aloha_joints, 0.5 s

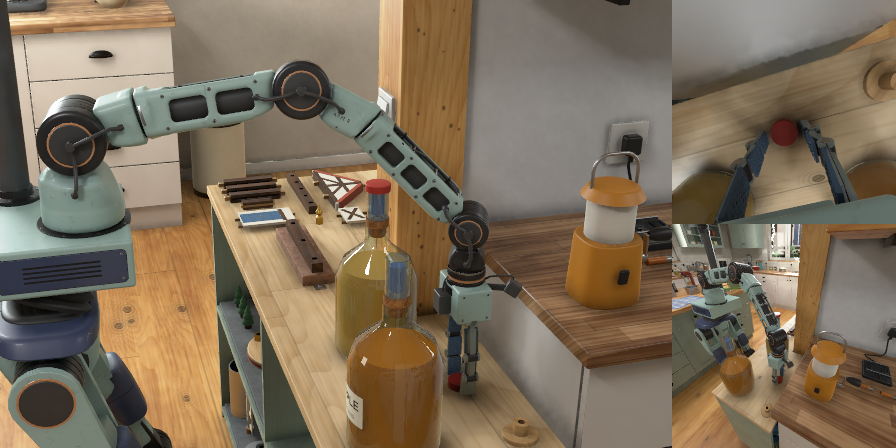R joints 9 74 -11 62 16 46 -22, 637 -157 26, 0 0 -100, -1 -100 0, 57. Torso joints 406. Base. Camera 38 -1557 946, 24 89 -39, 97 -26 0
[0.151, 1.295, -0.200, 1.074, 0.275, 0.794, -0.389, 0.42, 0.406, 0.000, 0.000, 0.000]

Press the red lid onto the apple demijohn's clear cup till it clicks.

[0.151, 1.295, -0.200, 1.074, 0.275, 0.794, -0.389, 0.25, 0.406, 0.000, 0.000, 0.000]
